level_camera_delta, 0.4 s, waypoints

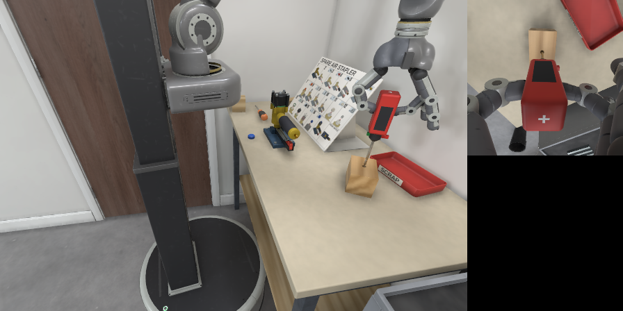R 383 236 557, 3 100 -1, 91 -3 -41, 34, tips 0 -32 157, 30 95 177, 0 25 159, -30 97 176. Base. Camera 1295, -1 54 84, 100 1 0

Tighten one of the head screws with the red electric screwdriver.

R484448529500500501485t500527486i500500500m500459473r500499500 B500500500
